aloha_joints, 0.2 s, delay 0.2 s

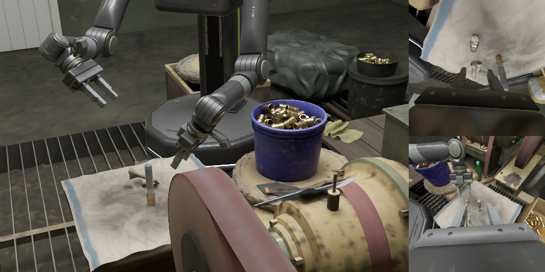R joints 45 3 65 55 -94 -70, 630 -15 574, 0 77 -64, 100 0 0, 46. L joints 27 9 64 40 -91 89, 555 165 377, -3 -50 -86, 100 -6 1, 49. Torso joints 373. Camera 1815 871 1175, -80 -40 -45, -43 90 -3
[0.480, 0.163, 1.115, 0.703, -1.583, 1.554, 0.44, 0.781, 0.047, 1.142, 0.968, -1.639, -1.213, 0.42, 0.373]

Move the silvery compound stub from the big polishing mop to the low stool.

[0.484, 0.165, 1.121, 0.709, -1.594, 1.560, 0.44, 0.781, 0.047, 1.143, 0.968, -1.639, -1.213, 0.42, 0.373]
